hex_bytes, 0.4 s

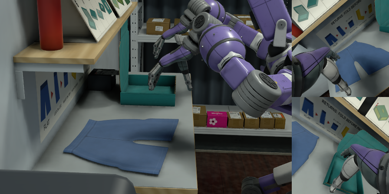R 102 432 1749, 0 100 0, -98 0 18, 96, tips 15 -12 123, 21 106 124, 4 106 125, -13 107 122. L 82 428 1339, 0 100 0, 98 0 -18, 96, tips 15 12 123, 21 -106 124, 4 -106 125, -13 -107 122. Base. Camera 655, 0 33 94, 100 -1 0

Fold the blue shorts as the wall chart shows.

800800800800800800000800800800800800800800800800800800800800800800800800800000800800800800800800800800800800800800A23B32762
